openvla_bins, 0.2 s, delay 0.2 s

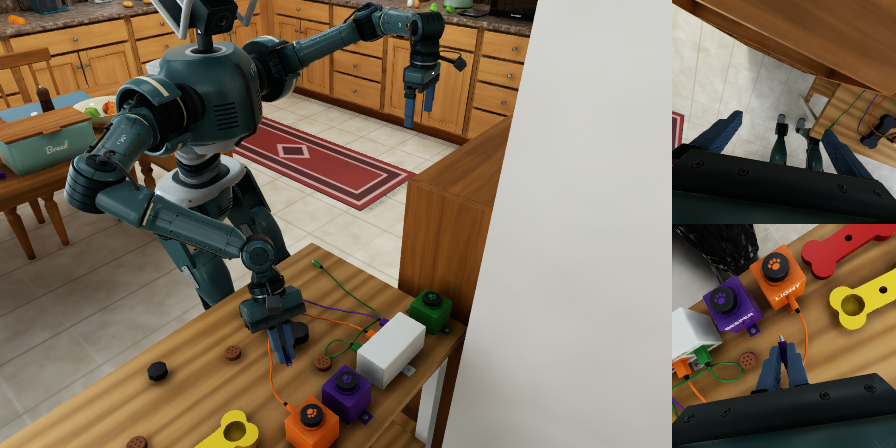R -97 251 926, 22 95 21, -86 29 -41, 11. L 208 -276 1210, 0 83 56, -52 48 -70, 110. Base. Camera 820, 0 -83 -56

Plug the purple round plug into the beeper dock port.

142 141 137 128 113 118 0 128 128 128 128 128 128 255 128 128 128
